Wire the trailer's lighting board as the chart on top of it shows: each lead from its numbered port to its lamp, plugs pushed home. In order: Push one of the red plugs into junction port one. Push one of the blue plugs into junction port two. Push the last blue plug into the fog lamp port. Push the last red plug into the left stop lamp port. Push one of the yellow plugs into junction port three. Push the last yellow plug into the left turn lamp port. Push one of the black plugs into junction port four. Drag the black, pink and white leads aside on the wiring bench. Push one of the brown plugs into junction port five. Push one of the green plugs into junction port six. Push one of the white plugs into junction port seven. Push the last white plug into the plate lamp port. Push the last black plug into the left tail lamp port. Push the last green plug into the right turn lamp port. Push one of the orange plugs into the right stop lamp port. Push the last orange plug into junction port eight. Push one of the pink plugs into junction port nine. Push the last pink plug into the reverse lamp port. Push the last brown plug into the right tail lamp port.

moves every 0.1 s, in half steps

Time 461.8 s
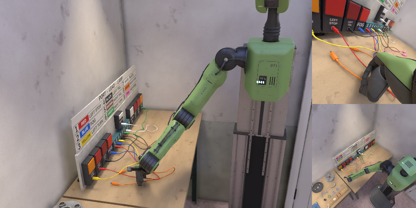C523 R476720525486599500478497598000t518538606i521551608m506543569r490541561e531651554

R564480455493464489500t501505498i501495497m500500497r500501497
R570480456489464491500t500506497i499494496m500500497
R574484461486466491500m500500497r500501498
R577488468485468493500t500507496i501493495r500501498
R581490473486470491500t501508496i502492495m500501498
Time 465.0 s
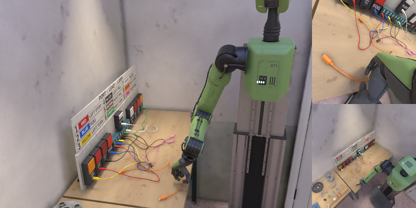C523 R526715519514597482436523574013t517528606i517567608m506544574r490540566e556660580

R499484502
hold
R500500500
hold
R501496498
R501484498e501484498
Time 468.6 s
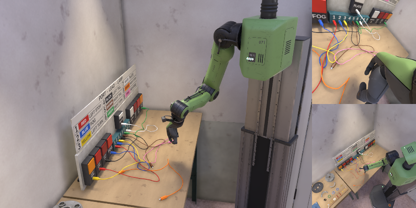C523 R517690563506597478472522593013t517528606i517567608m506544574r490540566e569637607

hold
hold
R495500471494496499500
R485506441488492497500
R476536433486492496500
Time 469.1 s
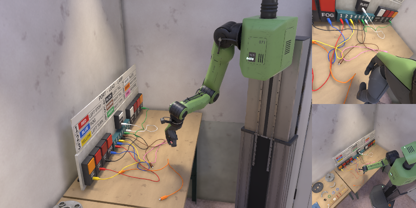C523 R515691555508596473468528591013t517528606i517567608m506544574r490540566e569638602

R473566438487494494500
R474576458492496495500
R479572480495498497500
R488556493497500498500
R494538499
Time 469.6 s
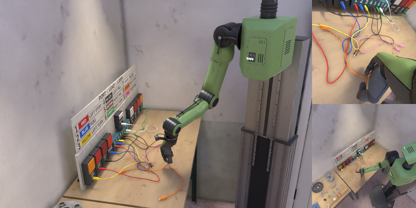C523 R510709547513594468468535588013t517528606i517567608m506544574r490540566e566641590

R496518500
hold
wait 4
R502500501
hold
hold
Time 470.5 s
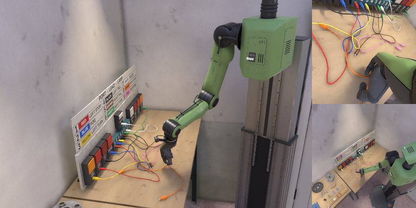C523 R510711547512594468468535588013t517528606i517567608m506544574r490540566e565641590

hold
R489504498t500501500i500499500
R477508495t500504499i501496499m500500499r500500499
R470514495t500501500i500499500m499500500r499500500
R470520495499500502500t500504499i500496499m500500499r500500499
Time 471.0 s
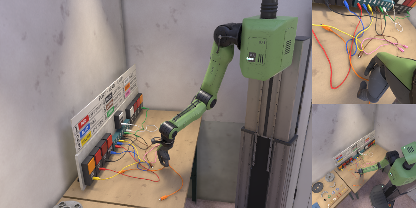C523 R505713546512594468468534588009t517530606i518565607m506544574r490540566e562640587

R479522496t500499500i500499500m500500501r500500501
R489522498t500502499i500496499m500500499r500500499
R496518500t500499500i500499500m500500501r500500501
R499514502500502500500t500503499i500497499m500500499r500500498
Rt500499501i500501501m500500501r500500501
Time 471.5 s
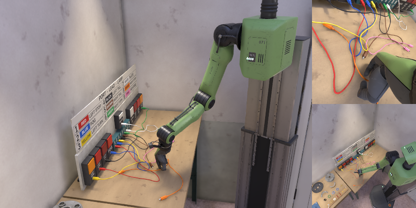C523 R503718546512594467468535588006t517532605i518562607m506543573r490540565e560640584

R500500500500500500500
Rr500500501
R500500500
Rt500504500i500496500
Rt500505500i500495500
Ri500495500
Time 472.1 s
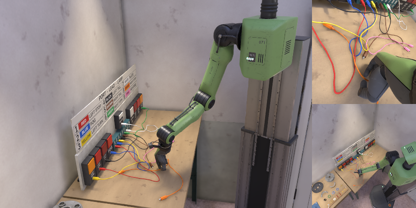C523 R503718546512594467468535588002t517534606i518560608m506543574r490540566e560640584

Ri501495500
Ri501495500
Rt500501500i501495500
Rt500502500i500495499
Rt500503500i500495499
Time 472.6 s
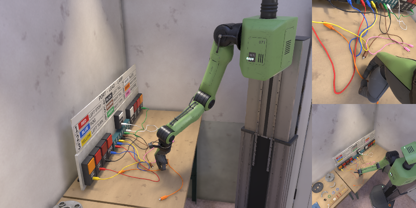C523 R503718546512594467468535588000t517536606i519553608m506543574r490540566e560640584

Rt500504500i500495499
Rt500504500i501495499
Rt500505500i501495498
Rt500501499i500499499
Rt501505497i501495496m500500499r500500499
Rt502509495i502491494m500500497r500500497
Rt502511494i503489493
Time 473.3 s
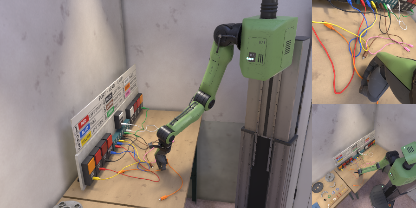C523 R503718546512594467468535588000t517538607i519551608m506544573r490540565e560640584

Ri502490493m500500497r500500497
Rm500500497r500500497
Rm500500497
Rm500500497r500500497
Rm500500497r500501497
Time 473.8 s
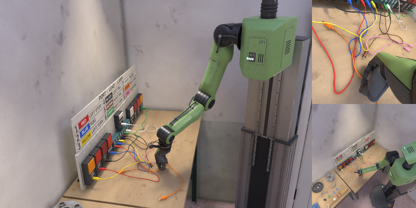C523 R503718546512594467468535588000t517539607i520551608m506544568r490540561e560640584

Rm500500497
Rm500500497r500501497
Rm500500497r500501498
Rm500501498r500501498
R500498500m500501498r500501499
